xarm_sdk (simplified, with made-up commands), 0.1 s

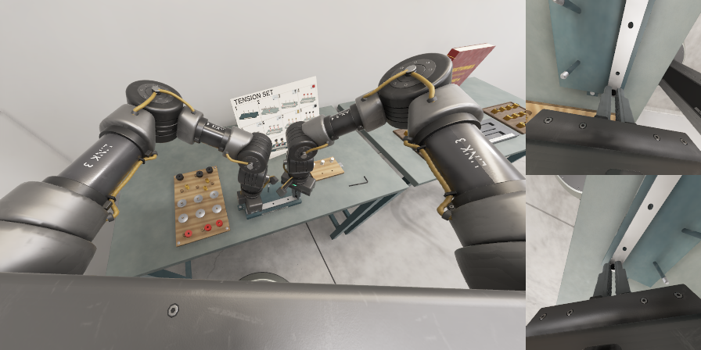R 467 -121 43, 0 -12 -99, 51 85 -10, 8. L 402 60 41, -7 10 -99, -94 -33 3, 9. Base. Camera 123 2 649, 59 2 -81, 3 -100 0
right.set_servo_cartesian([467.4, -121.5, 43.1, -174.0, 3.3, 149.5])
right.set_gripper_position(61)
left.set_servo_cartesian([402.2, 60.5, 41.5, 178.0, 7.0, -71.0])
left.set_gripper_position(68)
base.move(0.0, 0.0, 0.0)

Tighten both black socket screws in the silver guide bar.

right.set_servo_cartesian([467.6, -121.4, 42.7, -173.8, 3.1, 148.5])
right.set_gripper_position(0)
left.set_servo_cartesian([403.1, 60.7, 41.4, 178.1, 7.0, -72.0])
left.set_gripper_position(2)
base.move(0.2, 0.0, 0.0)
